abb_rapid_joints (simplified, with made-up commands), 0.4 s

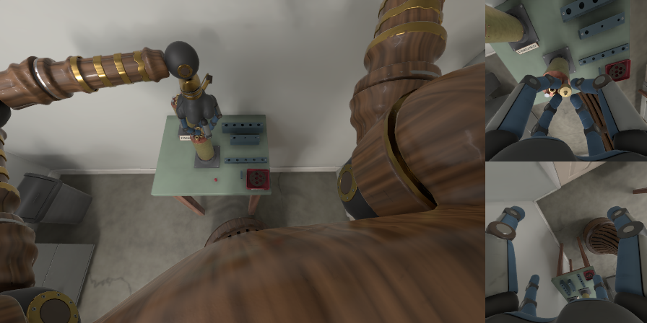R joints 30 107 84 116 72 88 -57, 108 -751 427, 0 0 -100, 0 100 0, 195, tips 0 -110 179, 109 0 179, 0 109 179, -109 0 179. L joints 23 88 -95 116 -94 86 8, 530 -42 243, 0 0 -100, 8 -100 0, 31, tips 0 26 179, 26 0 179, 0 -25 179, -25 0 179. Torso joints 462. Base. Camera 93 -26 824, 39 -16 -91, -37 -93 0
T_ROB_R: MoveAbsJ [30.2,107.4,84.1,116.3,71.9,87.5,-57.0], v10, fine, tool0;
T_ROB_R: g_MoveTo 195.4;
T_ROB_R: Set_thumb [0.0,-109.6,178.9];
T_ROB_R: Set_index [109.4,0.0,179.0];
T_ROB_R: Set_middle [0.0,109.4,179.0];
T_ROB_R: Set_ring [-109.4,0.0,179.0];
T_ROB_L: MoveAbsJ [22.5,88.1,-95.5,115.6,-94.2,85.8,7.7], v10, fine, tool0;
T_ROB_L: g_MoveTo 31.2;
T_ROB_L: Set_thumb [0.0,25.6,178.8];
T_ROB_L: Set_index [26.0,-0.2,178.8];
T_ROB_L: Set_middle [0.4,-25.2,178.5];
T_ROB_L: Set_ring [-25.3,0.3,178.8];
Set_torso [462.0];
Set_base [0.0,0.0,0.0];

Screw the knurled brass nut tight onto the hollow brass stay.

T_ROB_R: MoveAbsJ [30.2,107.5,84.1,116.3,71.9,87.6,-56.9], v10, fine, tool0;
T_ROB_L: MoveAbsJ [22.7,86.7,-94.3,115.5,-94.8,87.3,51.8], v20, fine, tool0;
T_ROB_L: g_MoveTo 31.4;
T_ROB_L: Set_thumb [0.0,25.4,179.1];
T_ROB_L: Set_index [26.2,-0.3,178.7];
T_ROB_L: Set_middle [0.4,-25.3,178.5];
T_ROB_L: Set_ring [-25.2,0.3,178.6];
Set_base [0.0,0.1,0.0];
